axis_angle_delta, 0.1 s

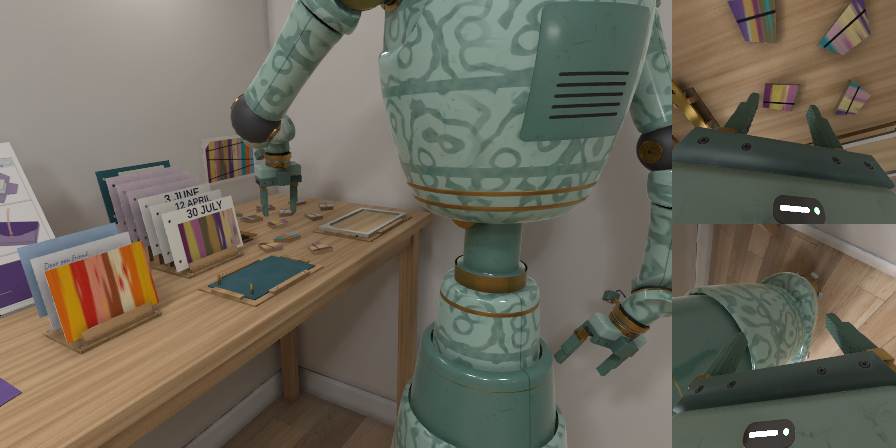R -11 -253 568, 38 31 -87, -15 -91 -39, 110. L 512 275 846, 10 0 -99, 13 -99 1, 67. Base. Camera -632 522 1139, 91 -32 -28, -34 -94 -2

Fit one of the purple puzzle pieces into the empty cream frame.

right position: 0.0 0.0 0.0
left position: 0.0 0.8 -0.9; rotation: 0.04 1.00 -0.01 5.7
base: 0.0 0.0 0.0
